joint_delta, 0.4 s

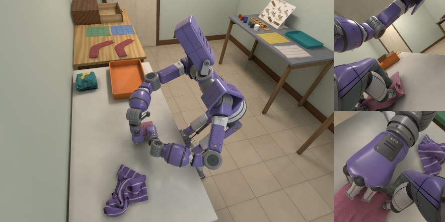R joints 112 -7 -86 55 81 -84 -28, 526 103 36, 0 -53 -85, 0 85 -53, 4, tips 15 31 126, 21 51 126, 2 49 125, -13 47 122. L joints 61 50 -40 101 120 -60 -75, 442 90 35, 0 -53 -85, 0 85 -53, 4, tips 16 -32 125, 22 -50 126, 8 -51 127, -13 -48 122. Torso joints 343. Base. Camera 619 855 1034, -23 -66 -71, -96 28 5

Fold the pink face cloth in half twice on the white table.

R504442505420498498479496t504540482i497478489m503490495 L490520521486524473478497t503464484i497523489m497513492r500501499 B500500500
